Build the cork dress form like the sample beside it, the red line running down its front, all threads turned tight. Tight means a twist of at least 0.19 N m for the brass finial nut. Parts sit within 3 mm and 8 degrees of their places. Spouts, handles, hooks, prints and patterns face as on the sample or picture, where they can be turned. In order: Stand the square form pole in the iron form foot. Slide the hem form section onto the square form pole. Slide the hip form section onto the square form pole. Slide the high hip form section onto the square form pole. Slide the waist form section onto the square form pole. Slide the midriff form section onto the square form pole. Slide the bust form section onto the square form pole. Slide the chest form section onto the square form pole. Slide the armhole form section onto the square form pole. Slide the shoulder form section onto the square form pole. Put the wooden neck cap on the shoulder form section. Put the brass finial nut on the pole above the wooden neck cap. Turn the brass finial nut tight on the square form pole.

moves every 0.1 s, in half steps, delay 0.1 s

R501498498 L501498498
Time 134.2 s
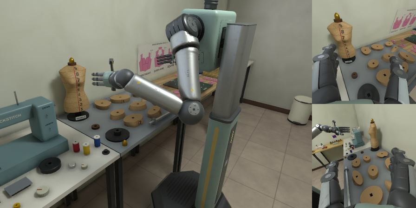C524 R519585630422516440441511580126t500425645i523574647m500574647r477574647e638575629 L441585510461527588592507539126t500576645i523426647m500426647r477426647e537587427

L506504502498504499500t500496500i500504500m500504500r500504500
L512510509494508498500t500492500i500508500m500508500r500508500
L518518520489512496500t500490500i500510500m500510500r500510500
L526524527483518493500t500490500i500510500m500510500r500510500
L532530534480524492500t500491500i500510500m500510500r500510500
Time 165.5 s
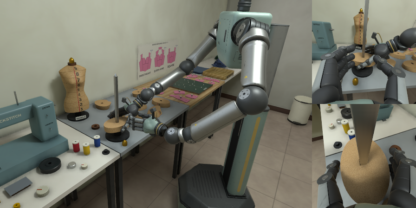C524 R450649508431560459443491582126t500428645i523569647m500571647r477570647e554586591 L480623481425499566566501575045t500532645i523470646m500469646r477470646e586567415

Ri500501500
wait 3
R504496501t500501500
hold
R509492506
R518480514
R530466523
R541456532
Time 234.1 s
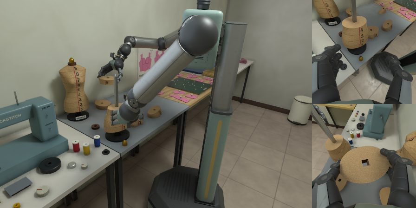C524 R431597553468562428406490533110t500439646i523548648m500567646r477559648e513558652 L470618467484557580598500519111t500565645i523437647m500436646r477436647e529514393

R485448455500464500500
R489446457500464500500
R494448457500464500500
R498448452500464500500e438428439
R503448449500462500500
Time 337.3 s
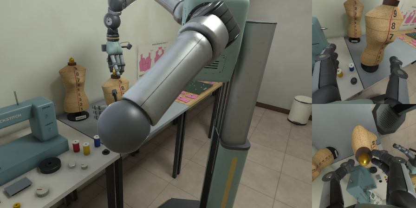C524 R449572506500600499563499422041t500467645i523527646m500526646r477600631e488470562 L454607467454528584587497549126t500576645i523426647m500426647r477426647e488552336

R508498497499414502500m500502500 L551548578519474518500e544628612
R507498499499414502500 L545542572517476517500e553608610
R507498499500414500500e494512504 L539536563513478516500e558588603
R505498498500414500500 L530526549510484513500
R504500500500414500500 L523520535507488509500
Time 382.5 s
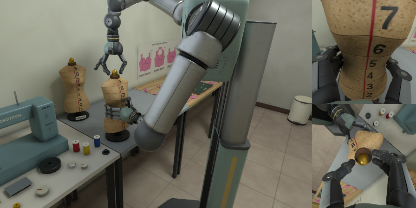C524 R449573507500600499400500492042t500469644i523528646m500529646r477597634e486478566 L452622504431504572572500569100t500562645i523440647m500445648r477440647e500588385

Rr500504497
R503498499500498500500
R501498498500480500500
R499498497500458500500
R500498496500436500500
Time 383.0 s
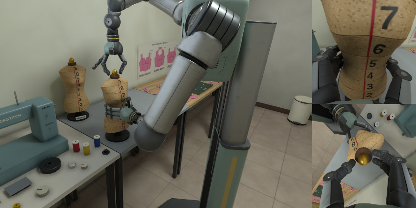C524 R449573507500600499402500481042t500470644i523528647m500529646r477602629e486478566 L452622504431504572572500569100t500562645i523440647m500445648r477440647e500588385

R500498496499420502500e499488491
R500498496499416502500
R500498496500416500500
R500498496500416500500
R498498495500414500500e498488488
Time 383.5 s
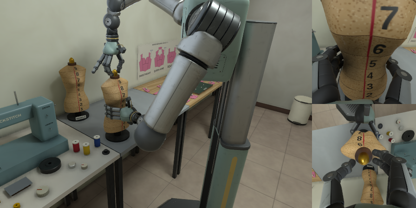C524 R448573507500600499441499419042t500470644i523528647m500529646r477602629e486476565 L452622504431503572572500569100t500562645i523440647m500445648r477440647e500588385

R500498494500414500500
R500498494500416500500
R502498494500416500500e497488490
R503498493499414502500
R505498493499414502500
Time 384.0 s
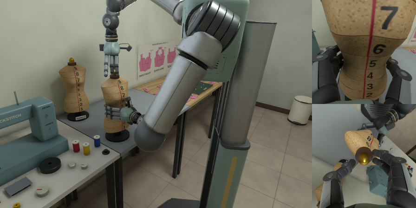C524 R448573506500600499518499402042t500470644i523528647m500529646r477602629e486473563 L452622504431504572572500569100t500562645i523440647m500445648r477440647e500588385

R506500496500416500500e499488487
R504498495500416500500
R505496493500416500500
R505498493500414500500
R506500496500414500500e500488489
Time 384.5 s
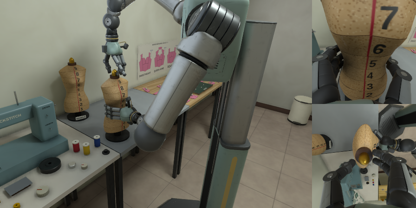C524 R449573505500600499583499445042t500470644i523528647m500529646r477602629e486470561 L452622504431504572572500569100t500562645i523440647m500445648r477440647e500588385

R505498498500414500500e498502499
R505498498499414502500
R507498499499414502500
R507498499500416500500
R507498499500416500500
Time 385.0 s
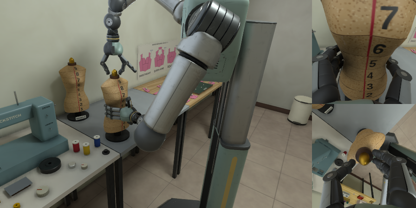C524 R450573504500600499597500523042t500470644i523528647m500529646r477602629e487469561 L452622504431504572572500569100t500562645i523440647m500445648r477440647e500588385

R506498500500414500500e499504502
R506498500500414500500e497512507
R506498502500416500500
R504498501500416500500
R504498501500414500500
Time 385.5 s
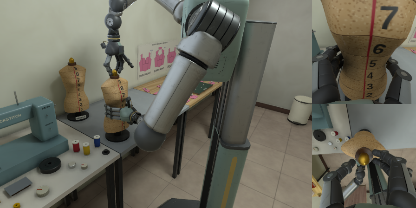C524 R451573505500600500551500586042t500470644i523528647m500529646r477602629e487470562 L452622504431504572572500569100t500562645i523440647m500445648r477440647e500588385

R504498501500414500500
R504498501500414500500e500508506
R501498503500414500500
R501500503500414500500
R501498503499416502500
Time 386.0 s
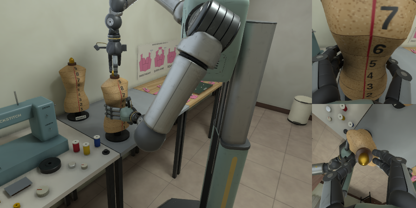C524 R451573506500600500473500596042t500470644i523528647m500529646r477602629e488470562 L452622504431504572572500569100t500562645i523440647m500445648r477440647e500588385

R502498501500416500500
R500498500500430500500e501490492
R500498500500446500500
R500498500500470500500
R503498499500490500500
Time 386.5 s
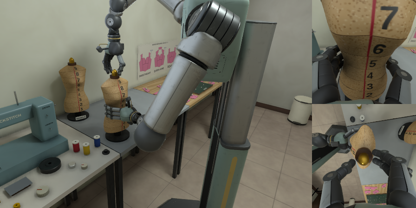C524 R450573507500600500421500561042t500470644i523528647m500529646r477602629e489468562 L452622504431504572572500569100t500562645i523440647m500445648r477440647e500588385

R503498499
hold
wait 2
R501500496
hold
R503500499
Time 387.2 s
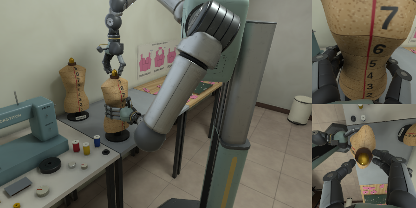C524 R450573507500600500420500560042t500470644i523528647m500529646r477602629e489468562 L452622504431504572572500569100t500562645i523440647m500445648r477440647e500588385

hold
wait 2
Rt500503500i500497500m500497500
R501498496t500506500i500493500m500493500
Rt500509500i500490500m500490500
Rt500511500i500489500m500489500
